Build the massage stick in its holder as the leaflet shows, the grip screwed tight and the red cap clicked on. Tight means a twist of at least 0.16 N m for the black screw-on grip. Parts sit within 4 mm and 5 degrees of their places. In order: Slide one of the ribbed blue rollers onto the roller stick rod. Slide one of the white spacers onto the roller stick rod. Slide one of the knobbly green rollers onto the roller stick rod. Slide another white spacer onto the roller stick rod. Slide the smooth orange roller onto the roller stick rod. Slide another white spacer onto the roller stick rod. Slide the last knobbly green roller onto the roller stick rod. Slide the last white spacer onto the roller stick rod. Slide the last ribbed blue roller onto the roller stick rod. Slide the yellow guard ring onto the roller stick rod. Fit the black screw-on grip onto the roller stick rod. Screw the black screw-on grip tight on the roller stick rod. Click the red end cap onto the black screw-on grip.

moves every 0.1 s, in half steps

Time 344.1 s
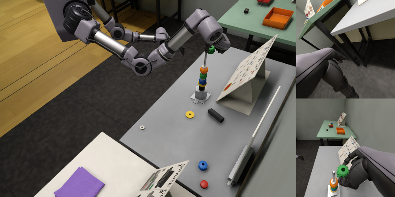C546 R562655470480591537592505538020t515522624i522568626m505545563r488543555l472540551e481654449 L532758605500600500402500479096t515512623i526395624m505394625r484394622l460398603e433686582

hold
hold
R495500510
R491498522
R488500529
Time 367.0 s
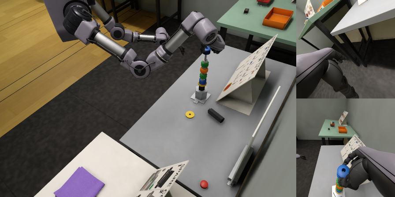C546 R559662478479590537592506538021t515520624i522567626m505545562r488543556l472540551e478660452 L532758605500600500402500479096t515512623i526395624m505394625r484394622l460398603e433686582

R500550500
R500544500
R500532500
R500516500500500498500
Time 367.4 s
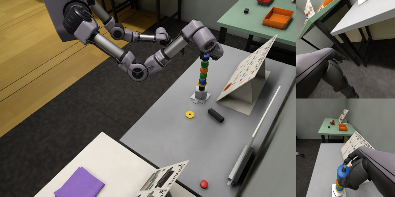C546 R559671478479590537592506538021t515520624i522567626m505545562r488543556l472540551e475664452 L532758605500600500402500479096t515512623i526395624m505394625r484394622l460398603e433686582

hold
hold
Rt502515497i499485495
Rt501511499i499492499m500500501
Rt501498502i501507502m500499504r500499501
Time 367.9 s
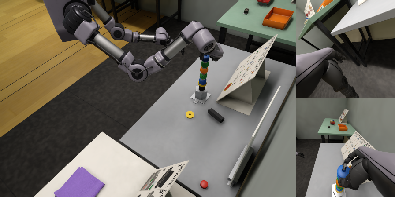C546 R559671478479591537592505538022t515520624i522568626m505545563r488543556l472540551e475665452 L532758605500600500402500479096t515512623i526395624m505394625r484394622l460398603e433686582

Rt500482502i502525502m500499506r500498504l500499502
Rt501475500i503530500m500498508r500497507l500499504
Rt500473498i503526498m500499508r500499505l500499504
Rt500482496i502516496r500499506l500499505
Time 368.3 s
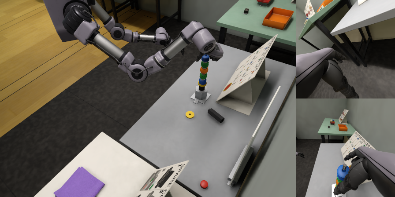C546 R559671478479591537592505538061t516495625i525599627m505543572r489541562l473539555e475665452 L532758605500600500402500479096t515512623i526395624m505394625r484394622l460398603e433686582

Rr500500504l500499505
hold
Rt500498500
hold
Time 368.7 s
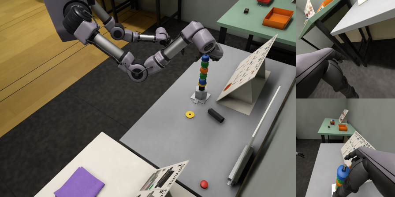C546 R559671478479591537592505538069t515487623i525600626m505543574r489540566l473538559e475665452 L532758605500600500402500479096t515512623i526395624m505394625r484394622l460398603e433686582

Rt500504501i500502499
R507498484t500511502i500499500
R514498463t500512501i500496499
R515508445t500512500i500494499
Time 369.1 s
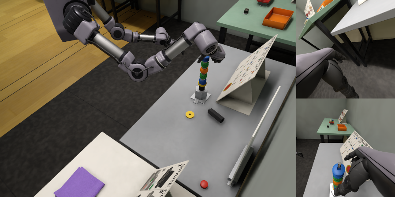C546 R561671473479590537592505538056t515498625i525596627m505543574r489540566l473538559e476663450 L532758605500600500402500479096t515512623i526395624m505394625r484394622l460398603e433686582

R509526436496498498500t500511495i500494499
R489558441492494496500t500511490i499494498
R468590450490492493500t500505493i500492493
R454608456488492491500t500503493i499490489
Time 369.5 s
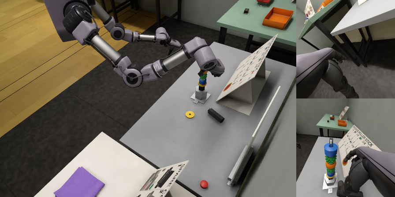C546 R557686460481593531591504542039t515510616i524585622m505543574r489540566l473538559e470664442 L532758605500600500402500479096t515512623i526395624m505394625r484394622l460398603e433686582

R454608458488492491500t500502496i500496493
R454610458488490493500t500501499i500499498
R456608458488490493500t500505499i500498501
R456608456488492491500t500500499i500498497
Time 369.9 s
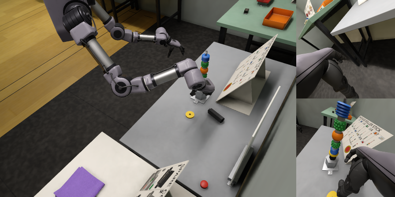C546 R548710451485597521588503548034t516513614i524581617m505543574r489540566l473538559e456671435 L532758605500600500402500479096t515512623i526395624m505394625r484394622l460398603e433686582

R454608458490492492500t500500499i500499497
R460604464490492493500
R469596470492494494500
R481580481494496496500
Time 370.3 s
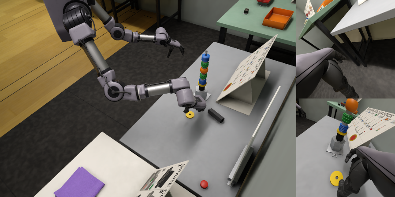C546 R540732443488598515585502553035t515512613i524581614m505543574r489540566l473538559e447676432 L532758605500600500402500479096t515512623i526395624m505394625r484394622l460398603e433686582

R490558492
R498532498
R500512500
hold
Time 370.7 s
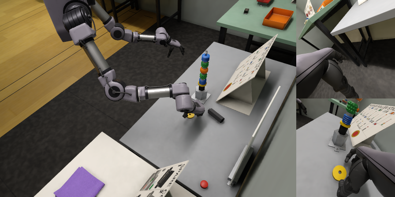C546 R539738442489598514585502553035t515512613i524581614m505543574r489540566l473538559e447677435 L532758605500600500402500479096t515512623i526395624m505394625r484394622l460398603e433686582

hold
R498506504
R498514508
R496520508
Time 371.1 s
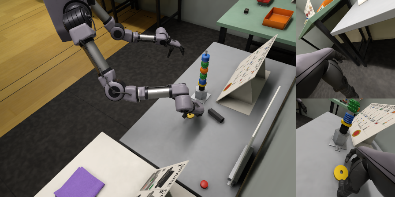C546 R539740443489598514585502553035t515512613i524581614m505543574r489540566l473538559e446678435 L532758605500600500402500479096t515512623i526395624m505394625r484394622l460398603e433686582

R496520506
R498520502
R500516502
R500508502
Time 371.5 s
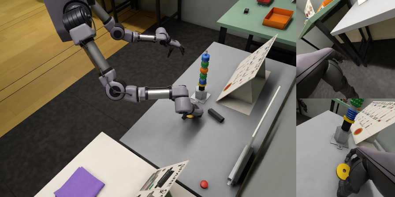C546 R538744444489598514585502553035t515512613i524581614m505543574r489540566l473538559e447679437 L532758605500600500402500479096t515512623i526395624m505394625r484394622l460398603e433686582

hold
hold
hold
R500502500t500503495i500496495
R500506500t500505495i500495495
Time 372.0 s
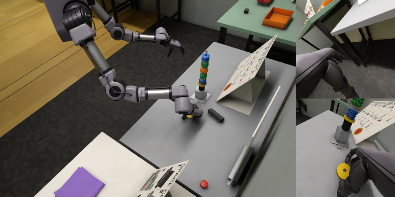C546 R538744444489598514585502553032t516514611i524579612m505543574r489540566l473538559e447679437 L532758605500600500402500479096t515512623i526395624m505394625r484394622l460398603e433686582

R500506500i500495496
R500504500t500505499i500496499
R500504500t500505500i500495500
Rt500506500i500495500
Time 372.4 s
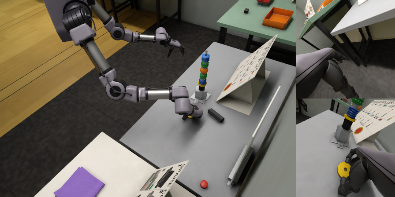C546 R538745444489598514585502553025t515519609i523574610m505543574r489540566l473538559e447679438 L532758605500600500402500479096t515512623i526395624m505394625r484394622l460398603e433686582

Rt500502500i500499500
R500502500t500504499i500497499m500500498r500500499l500500499
Rt501506499i500495498m500500497r500500497l500500497
Rm500500497
Rm500500497r500500497
Rm500500497r500500497l500500498
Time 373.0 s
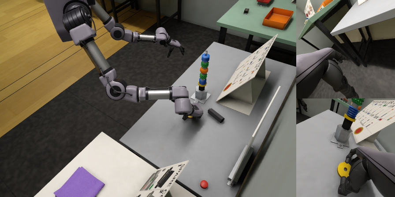C546 R538746444489598514585502553024t515519608i523574609m505543570r489541562l473538556e447679438 L532758605500600500402500479096t515512623i526395624m505394625r484394622l460398603e433686582

R500498500m500500497l500500498
R500480500m500500497r500500497l500500498
R500458502m500500497r500501497l500501498
R508434504500502500500
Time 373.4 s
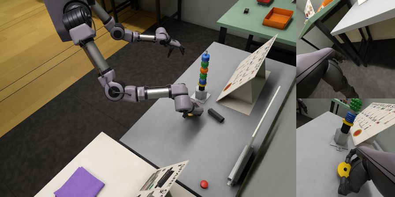C546 R538739444489598514585502553024t515519609i523574609m505544566r488541558l473539554e446679436 L532758605500600500402500479096t515512623i526395624m505394625r484394622l460398603e433686582

R516416509m500500497r500501498l500501498
R527402519500504500500
R535396526500506500500m500501498r500501498l500501498
R539392530500508500500
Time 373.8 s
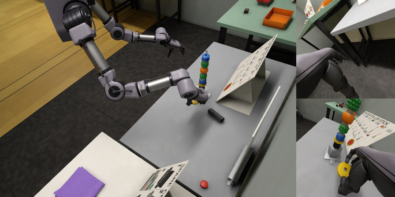C546 R544718448490599514587502549024t515520609i523574609m505544564r488542556l472540552e448676433 L532758605500600500402500479096t515512623i526395624m505394625r484394622l460398603e433686582

R539390530500508500500
R539388530502508500500
R539390530502506500500
R539390530500506500500
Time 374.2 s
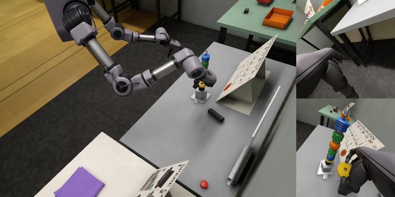C546 R552694455491598515590502544025t515520609i523574609m505544563r488543556l472540551e457672436 L532758605500600500402500479096t515512623i526395624m505394625r484394622l460398603e433686582

R539390530500508502500
R539390530500508502500
R537392530500506500500
R530404534500506500500
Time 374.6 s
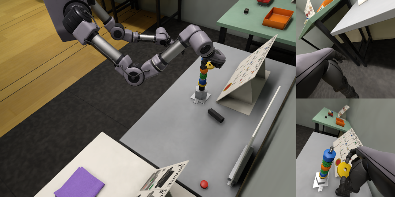C546 R560671461491598515592502539025t515520609i523574609m505544563r488543556l472540551e472664445 L532758605500600500402500479096t515512623i526395624m505394625r484394622l460398603e433686582

R520420537500506500500
R506446538
R496472536
R493492522
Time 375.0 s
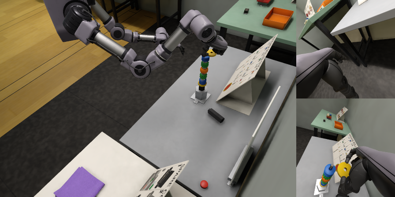C546 R562661469492598516593502537025t515520609i523574609m505544563r488543556l472540551e479661453 L532758605500600500402500479096t515512623i526395624m505394625r484394622l460398603e433686582

hold
hold
hold
hold
hold
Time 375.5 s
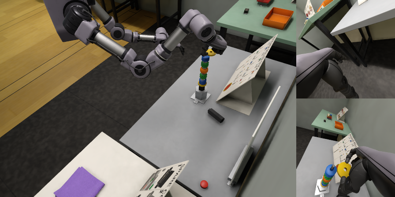C546 R561661469491598515593502537025t515520609i523574609m505544563r488543556l472540551e479661454 L532758605500600500402500479096t515512623i526395624m505394625r484394622l460398603e433686582

hold
R495500514
R491502526
R488502533
